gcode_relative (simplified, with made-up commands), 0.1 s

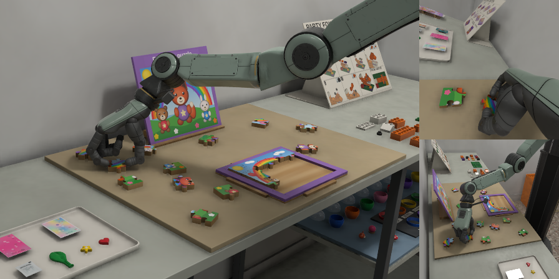R 809 19 18, -8 19 -98, 92 40 0, 20, tips 22 28 129, 23 82 130, 8 52 86, -13 48 77. Base. Camera 302 1242 585, 21 -91 -35, -97 -25 6

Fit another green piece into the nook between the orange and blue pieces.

G91 G1 X0.0 Y-0.1 Z6.0 A0.0 B0.0 C0.0 S5.3
M100 (thumb) 0.3 1.7 -1.0
M100 (index) 0.1 -1.5 -0.3
M100 (middle) 0.0 0.0 -1.7
M100 (ring) 0.0 0.1 -1.6
